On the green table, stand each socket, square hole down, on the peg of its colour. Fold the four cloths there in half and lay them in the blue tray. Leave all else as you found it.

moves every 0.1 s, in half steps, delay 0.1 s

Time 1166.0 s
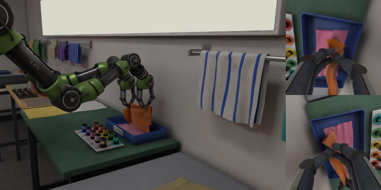C512 R503582568505600503411505455000t500495646i512505647m488505647e423557506 L480588599504600503581495559000t500506646i512495647m488494648e380554571

R502480501501500496500 L505464511501504498500
R503480503 L507462511501504498500
R501482504 L507464511501504498500
R500484502 L504466509501504498500
R500486502500500498500 L504470507
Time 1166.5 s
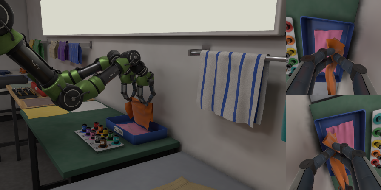C512 R504578569507600504411508455000t500495646i512505647m488505647e423556506 L481580601506600504583492556000t500506646i512495647m488494648e382551572

R498488500 L501478506
R498492500 L501484504500502500500
R498496500502500500500
hold
R498498499 L498498499
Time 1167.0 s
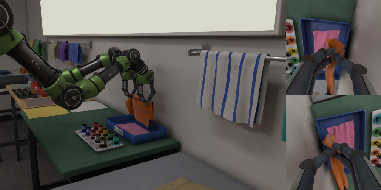C512 R504576569508600504411508455000t500495646i512505647m488505647e424556507 L482576602507600504584492554000t500506646i512495647m488494648e383550573

hold
hold
hold
hold
hold
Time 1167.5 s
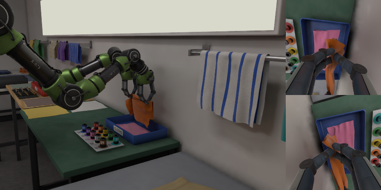C512 R504576569508600504411509455000t500495646i512505647m488505647e424556507 L482576602507600504584492554000t500506646i512495647m488494648e383550573

hold
R498500500 L498500500501500498500
R500502502500500498500 L500502502
R505504503 L503504503
R508506506501502496500 L508506506501498498500
R512510507 L510510508503498495500
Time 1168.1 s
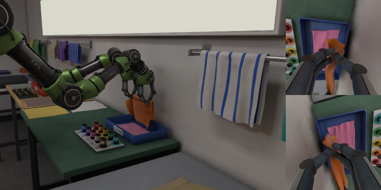C512 R504576569508600504411509455000t500495646i512505647m488505647e424556507 L483576603508600505584491554000t500506646i512495647m488494648e383550573

R513512509503502495500 L513512509503498495500
R514512509503502495500 L513514509503498495500
R512512507503502495500 L513512511503496495500
R512514507503502495500 L511514510503496495500
R512516507502502493500 L511514510503498495500
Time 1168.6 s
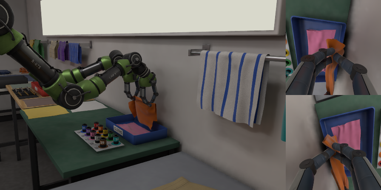C512 R508579572511599505411512456000t500495646i512505647m488505647e424555507 L486579605511599507582487556000t500506646i512495647m488494648e384549573

R510518506 L508518506503498495500
R505520503501502496500 L505518505
R498520500 L498520500
R493520498 L493520496
R488518493 L488518493
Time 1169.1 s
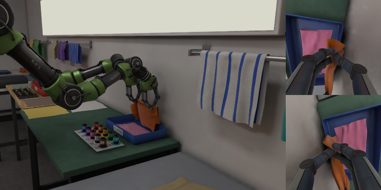C512 R510584573515599506411516458000t500495646i512505647m488505647e424556507 L488584607513599509581484557000t500506646i512495647m488494648e384549573

R485518489500500502500 L486516491
R483514490 L483516490
R483514490499500502500 L483516490499500502500
R484514492 L484514492
R486512491 L486512493
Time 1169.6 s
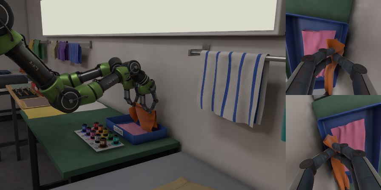C512 R507588571514599506411515458000t500495646i512505647m488505647e421559505 L486588605513599509581484557000t500506646i512495647m488494648e381553572

R488508495 L488508495
R493504496 L491504496
hold
hold
L498500499
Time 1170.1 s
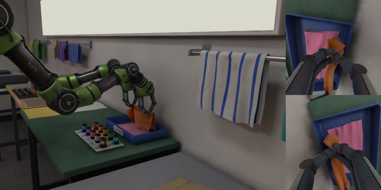C512 R506590570513599506410514458000t500495646i512505647m488505647e420560504 L484590604512599508581485557000t500506646i512495647m488494648e379554572

hold
R496498499
hold
hold
R498500500 L498500500
R500502502 L500502502
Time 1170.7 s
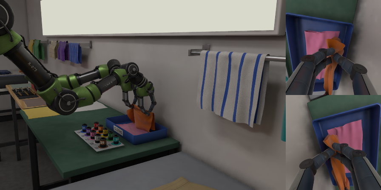C512 R505590570513599506410514458000t500495646i512505647m488505647e419560504 L484590603512599508581485557000t500506646i512495647m488494648e379554572

R503506503 L503506503
R505510503500500502500 L503510503
R503516503 L503514503498500500500
R502520501 L501518504
R498520500 L498520500
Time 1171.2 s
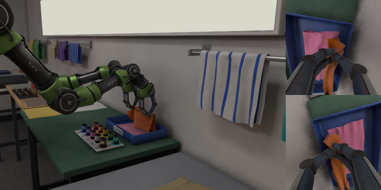C512 R506592570512599506410514458000t500495646i512505647m488505647e420559504 L485592604512599508581486557000t500506646i512495647m488494648e380554572

R495520497500502500500 L495520497500500500500
R490520494 L490520494500500502500
R488518493 L488518493
R486518493499500502500 L488518493499500502500
R486516493499500504500 L486518493497500503500
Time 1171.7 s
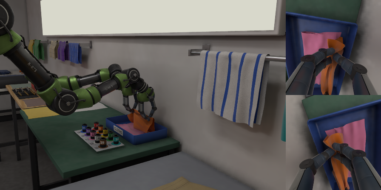C512 R506597570512599506410513459000t500495646i512505647m488505647e419561503 L484597604511599508581487557000t500506646i512495647m488494648e379554572

R486518493497500505500 L486518493497500503500
R488518493 L486516493497500503500
R488516493499500502500 L488514493499500502500
R488512493499500504500 L488512493499500502500
R490508494 L490510494499500502500
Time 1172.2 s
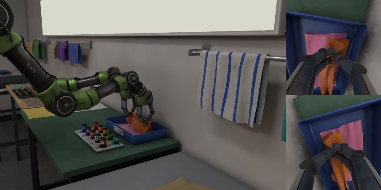C512 R503601569509599504410510458000t500495646i512505647m488505647e418562502 L481601602509599506581490557000t500506646i512495647m488494648e377556571

R493504496 L493506496
hold
R498500499
hold
hold
R498498499 L496500499
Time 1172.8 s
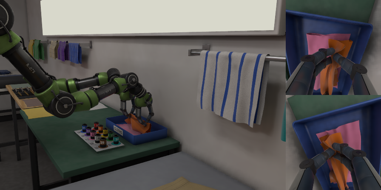C512 R502603568508600504409508458000t500495646i512505647m488505647e417562501 L480603601507600505582491557000t500506646i512495647m488494648e377556571

R495500497 L493500498500500502500
R490504494499500502500 L491504496499500502500
R488508493 L486506495
R486510491497500503500 L484510492497498503500
R483512490497502503500 L481512490497498505500
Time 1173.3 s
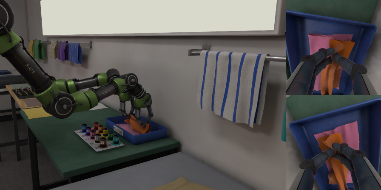C512 R501604567506600503409507458000t500495646i512505647m488505647e417563501 L479604601506600504582493557000t500506646i512495647m488494648e376557571

R481512488497502505500 L481512490
R480512486 L479512491499498504500
R480512486499500504500 L479512489497498505500
R480512486499500504500 L479512489
R481510488497500505500 L481510488497500503500
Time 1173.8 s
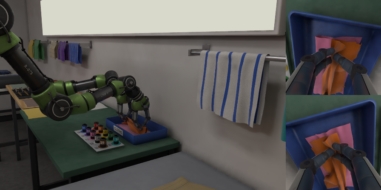C512 R497607564504600502409504459000t500495646i512505647m488505647e415564499 L475607599503600503581496559000t500506646i512495647m488494648e374558570

R481510488 L479510489497500503500
R481508488499500502500 L481508488
R483508490499500502500 L481508490499500502500
R487504491499500502500 L487504491499500502500
R490502494 L490502494
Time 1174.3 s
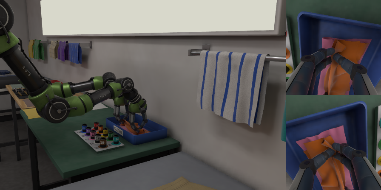C512 R493610561501600500409501459000t500495646i512505647m488504647e412566497 L471610596500600500581499559000t500506646i512495647m488494648e371561569

hold
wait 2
R500494500 L498494500
R502490501 L500490502
R505480503 L505480503
R507472504 L507472504500502500500
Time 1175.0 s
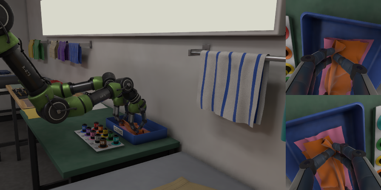C512 R492610561500600500409500459000t500495646i512505647m488504647e412566497 L470610595500600500581500559000t500506646i512495647m488494648e371561569

R510464506 L510464506
R510460508 L510458508
R511456510 L512456507
R510456508500498502500 L510456508
R510454506 L510454506500502500500
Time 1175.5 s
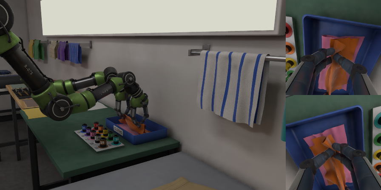C512 R495602563500600500409500459000t500495646i512505647m488504647e415564500 L473602597500600500581500558000t500506646i512495647m488494648e374559570

R508454506 L507454504
R505454505 L505454503
R503452503 L503454503
R500452500 L500454502
R498452499 L498452500
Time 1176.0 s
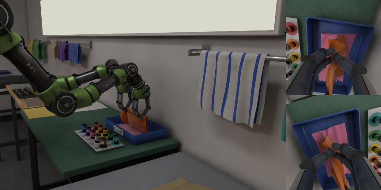C512 R497592564500600500409500458000t500495646i512505647m488504647e419561502 L475592598500600500582500557000t500506646i512495647m488494648e377556571

R496452499 L498452499
R495454497 L495452497
R493454498 L493454496
R493454496 L493454496
R493452496 L493454496
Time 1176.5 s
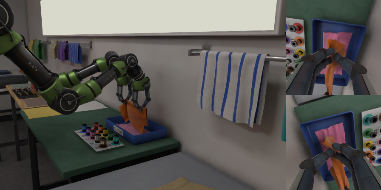C512 R497582564500600500409500458000t500495646i512505647m488504647e420559504 L475582598500600500582500557000t500506646i512495647m488494648e380554571

R493452496 L493452496
R493452498 L493452496
R493454498 L493454496
R493458498 L493458498
R493462498 L493462498
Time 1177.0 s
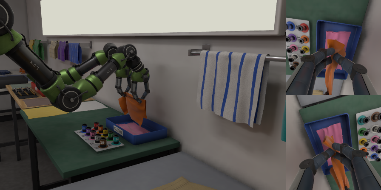C512 R496573563500600500409500458000t500495646i512505647m488504647e422557506 L474572597500600500582500557000t500506646i512495647m488494648e382552572

R495472497 L493472498
R495480497 L496480499
hold
hold
hold
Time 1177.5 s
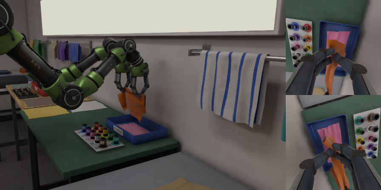C512 R495566563499600500409499458000t500495646i512505647m488504647e424556507 L473566597500600500582500557000t500506646i512495647m488494648e383550572

hold
hold
hold
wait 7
B500502500
B500510500
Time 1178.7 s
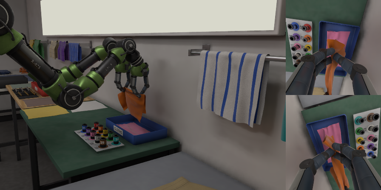C512 R495566563499600500409499458000t500495646i512505647m488504647e424556507 L473566597500600500582500557000t500506646i512495647m488494648e383550572

B500522500
B500535500
B500546500
B500554500
B500560501
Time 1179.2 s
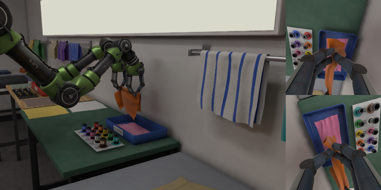C512 R489566571499600500409499458000t500495646i512505647m488504647e416556519 L467566605499600500582500557000t500506646i512495647m488494648e375550584

B500563501
B500564500
B500562500
B500557500
B500551500
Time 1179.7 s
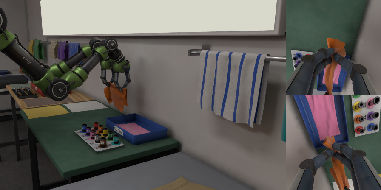C512 R469566603499600500409499458000t500495646i512505647m488504647e398556547 L446566637500600500582500557000t500506646i512495647m488494648e357550612

B500542500
L501498494 B500531500
B500519501
hold
hold
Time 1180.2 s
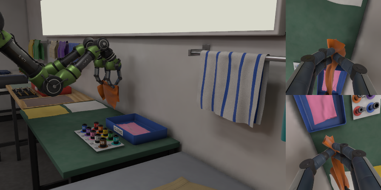C512 R457566621500600499409499458000t500495646i512505647m488504647e387556564 L435566655500600499582500558000t500506646i512495647m488494648e346550629

hold
hold
hold
hold
hold
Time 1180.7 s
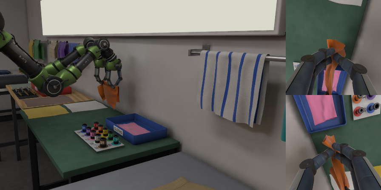C512 R458566619499600500409499458000t500495646i512505647m488504647e386556564 L436566653499600500582500557000t500506646i512495647m488494648e346550629

hold
hold
hold
R494500499 L494500499
R487500499 L487500499
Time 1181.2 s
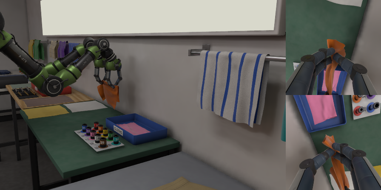C512 R457566620499600500409499458000t500495646i512505647m488504647e386556564 L435566654500600500582500558000t500506646i512495647m488494648e346550629

R477504497 L477504497
R468506495 L470506495
R461508493500498500500 L461508493
R457508492 L455510492
R453510491500498500500 L453510493
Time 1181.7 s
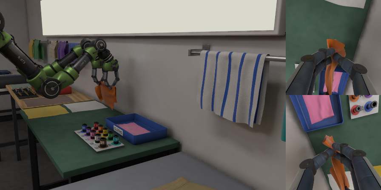C512 R453567619500600500409500457000t500495646i512505647m488504647e383558563 L431567653500600500582500558000t500506646i512495647m488494648e342554628

R453510491500498500500 L453512493
R453512493 L453512493
R453512493 L453512493
R453512493500498500500 L453510491
R453512491 L453512491
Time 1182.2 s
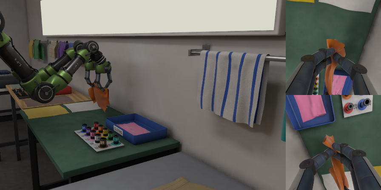C512 R443570618500600500410500456000t500495646i512505647m488504647e376563560 L420570652500600500582500558000t500506646i512495647m488494648e334560627

R451510491 L453512491
R451512491498498500500 L453512493
R453510493 L453510493
R453512493500498500500 L453510493
R453512493 L453510493
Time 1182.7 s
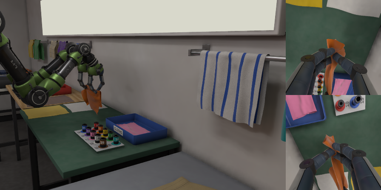C512 R432573616500600500411500455000t500495646i512505647m488504647e370568556 L410573650500600500582500558000t500506646i512495647m488494648e326566625

R453512491500498502500 L453512491
R453512491 L453514491
R457516492500498500500 L455516492
R462524497500498500500 L462524497
R471532501 L471532499
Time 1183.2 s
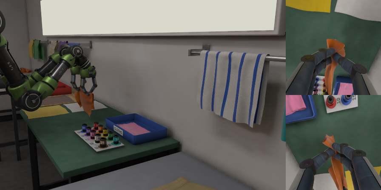C512 R422576614500600500411500454000t500495646i512505647m488504647e363571552 L400576648500600500582500558000t500506646i512495647m488494648e317570624

R488538503 L488538503
R504540507 L504540507
R515540511 L517540512
R522538513 L522538513
R524534515 L525534517
